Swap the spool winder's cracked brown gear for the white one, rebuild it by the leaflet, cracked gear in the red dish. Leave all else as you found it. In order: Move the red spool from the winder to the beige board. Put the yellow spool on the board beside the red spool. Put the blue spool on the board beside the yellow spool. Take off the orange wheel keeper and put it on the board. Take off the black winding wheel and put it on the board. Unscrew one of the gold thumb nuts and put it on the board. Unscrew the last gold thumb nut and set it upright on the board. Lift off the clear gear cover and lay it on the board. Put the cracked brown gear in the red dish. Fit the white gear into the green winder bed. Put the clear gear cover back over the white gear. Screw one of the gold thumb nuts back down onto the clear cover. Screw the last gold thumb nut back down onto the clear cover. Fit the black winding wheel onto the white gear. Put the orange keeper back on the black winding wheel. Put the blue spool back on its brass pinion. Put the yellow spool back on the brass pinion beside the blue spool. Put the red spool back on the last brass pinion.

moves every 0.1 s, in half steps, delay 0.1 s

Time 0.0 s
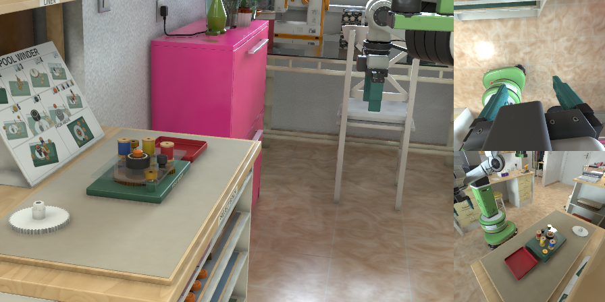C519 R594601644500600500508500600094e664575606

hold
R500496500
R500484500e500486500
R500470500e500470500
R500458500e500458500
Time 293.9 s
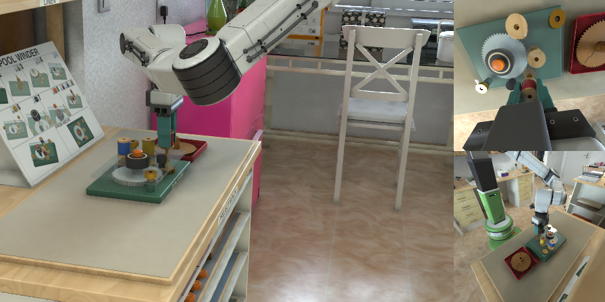C519 R469617601500600500521500598031e493558522

hold
R500502500
hold
hold
R500510500
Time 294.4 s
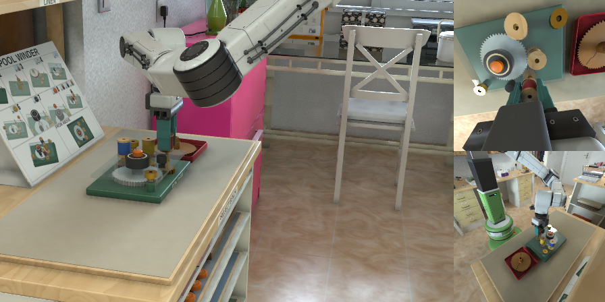C519 R469619601500600500521500598031e494558522

R502520499
R502526499
R501524502
R500516500
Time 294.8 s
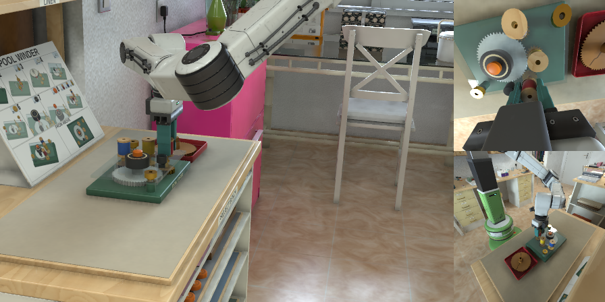C519 R469623601500600500521500598031e495560522

R500508500500500500510
R500502500500500500508
hold
hold
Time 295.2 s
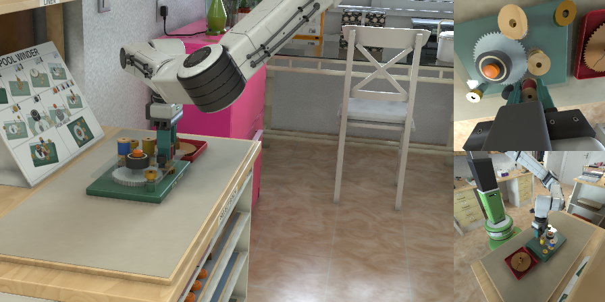C519 R469625601500600500521500598039e495561522

hold
hold
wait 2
R500486500
R500470500
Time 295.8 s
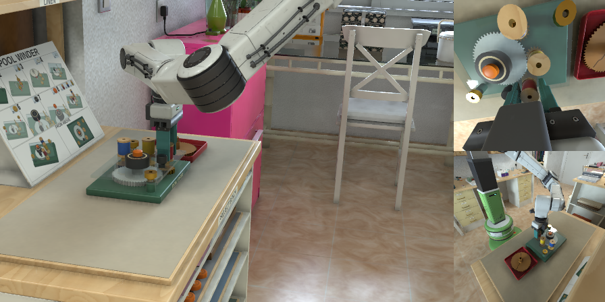C519 R469624601500600500521500598039e495560522

R500456500e487480494
R500446500501498502540e484476494
R507432500500496504540e486474490
R511420498501494509540
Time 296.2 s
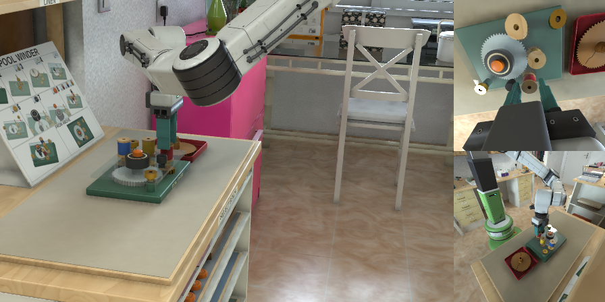C519 R469614601499600500520500598039e492556521

R519424497503492515540
R524434494502488522540
R527446494504486524540e504486483
R527456494504486524535e494474487
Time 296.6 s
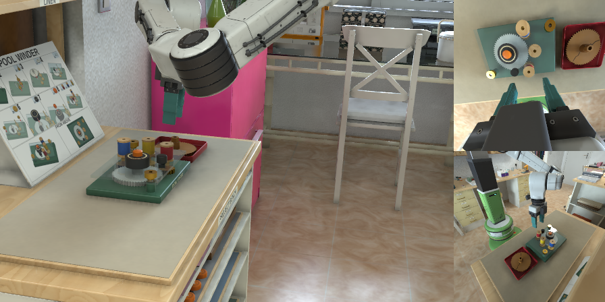C519 R474599600486599502513500599064e492552517

R526466495502486522500e483462492
R522474498500490519500e476458496
R512484497499494510500e479464501
R506494498e486474500
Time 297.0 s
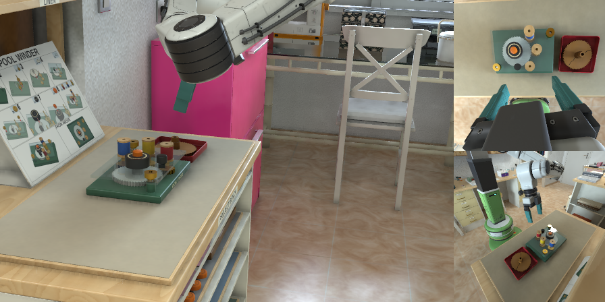C519 R479592599471596501504500600094e489544516

R503498501500500500500e493486500
Re497494499
hold
hold
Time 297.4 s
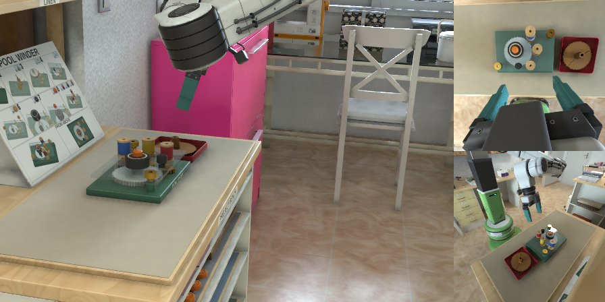C519 R479592599471596501504500600094e487542516

hold
hold
hold
hold
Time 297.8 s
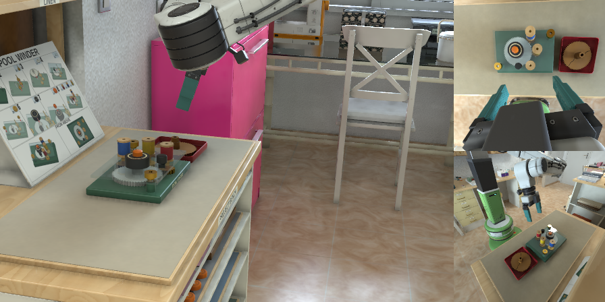C519 R479592599471596501504500600094e488542516

R500500500
hold
hold
hold
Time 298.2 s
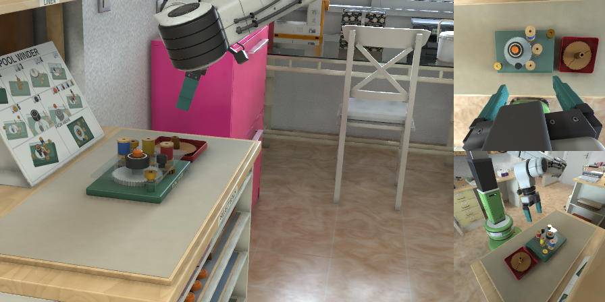C519 R479592599471596501504500600094e488542516

done
